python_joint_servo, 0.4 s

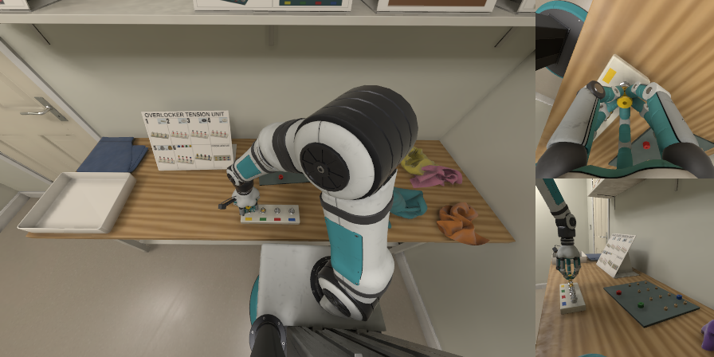R joints -46 18 128 0 35 62, 345 291 76, 0 -1 -100, 96 -29 0, 18, tips 0 -17 146, 16 -5 146, 10 13 146, -10 14 146, -16 -5 147. Torso joints 668. Camera 12 192 782, 57 2 -82, 5 -100 0
arm.servo_j([-0.795, 0.311, 2.228, -0.005, 0.607, 1.089])
arm.gripper.move(0.018)
arm.move_thumb(0.000, -0.017, 0.146)
arm.move_index(0.016, -0.005, 0.146)
arm.move_middle(0.010, 0.013, 0.146)
arm.move_ring(-0.010, 0.014, 0.146)
arm.move_little(-0.016, -0.005, 0.147)
torso.move(0.668)

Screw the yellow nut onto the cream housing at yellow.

arm.servo_j([-0.790, 0.312, 2.229, 0.007, 0.603, 1.918])
arm.gripper.move(0.003)
arm.move_thumb(0.000, -0.008, 0.142)
arm.move_index(0.001, 0.001, 0.137)
arm.move_middle(-0.001, 0.002, 0.137)
arm.move_ring(-0.001, 0.002, 0.138)
arm.move_little(0.000, 0.000, 0.138)
